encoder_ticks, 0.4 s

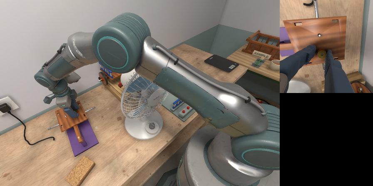R joints -20 55 68 -9 53 152, 710 215 104, 11 -9 -99, 79 -59 15, 33. Torso joints 273. Base. Camera 135 322 658, 49 -52 -70, -75 -66 -4
1819,2676,2817,1943,2652,3780,33,273,0,0,2048

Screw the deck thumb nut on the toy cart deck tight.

1837,2652,2857,2042,2583,3097,38,273,0,0,2048
